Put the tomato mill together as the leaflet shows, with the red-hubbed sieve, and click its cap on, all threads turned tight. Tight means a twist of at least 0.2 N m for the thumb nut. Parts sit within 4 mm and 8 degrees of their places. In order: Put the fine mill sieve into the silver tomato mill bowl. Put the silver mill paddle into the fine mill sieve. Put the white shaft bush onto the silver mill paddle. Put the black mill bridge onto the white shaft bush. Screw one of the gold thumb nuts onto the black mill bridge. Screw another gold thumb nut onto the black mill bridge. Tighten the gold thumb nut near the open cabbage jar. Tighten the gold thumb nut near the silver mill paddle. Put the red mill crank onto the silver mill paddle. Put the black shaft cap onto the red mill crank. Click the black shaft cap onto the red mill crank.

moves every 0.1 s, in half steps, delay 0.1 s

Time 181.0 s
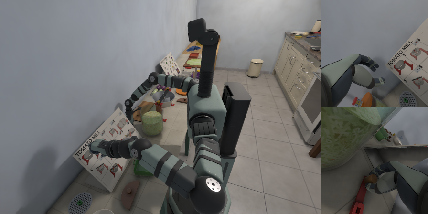C535 R435711486500600500503500400020t512522605i520554606m506555605r491534555e485617514 L429633364453587517581550470030t513482605i520439605m505439605r492466555e528607307

Rt501509497i499494498m500497498r500500498
Rt501507498i499496499m500498499
Rt501508498i499495499m500497499r500500498
Rt501508498i499494498r500500498
Ri499494498r500500498
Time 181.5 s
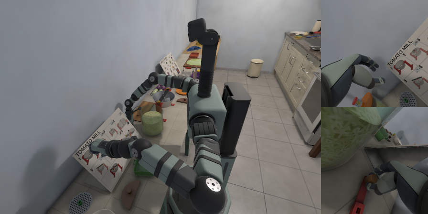C535 R435711486500600500503500400017t513524604i520553605m506553604r491534552e485617514 L429633364453587517581550470030t513482605i520439605m505439605r492466555e528607307

Rr500500498
Ri499495499r500500498
R502496502
R502482502r500501498
R502464502
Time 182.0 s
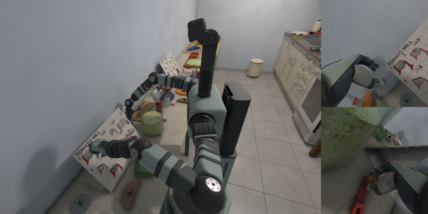C535 R435710486500600500503500400016t513524604i520553605m506553604r491535550e486616514 L429633364453587517581550470030t513482605i520439605m505439605r492466555e528607307

R504442501
R504426501r500501498
R502408500
R502396500
R504392501e529436511
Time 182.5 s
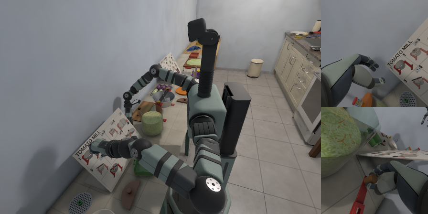C535 R435689486500600500503500400016t513524604i520553606m506553604r491536547e490600515 L429633364453587517581550470030t513482605i520439605m505439605r492466555e528607307

R507392503
R518396511500496500500
R533406522500490500500
R554422538500482500500
R571442551500476500500
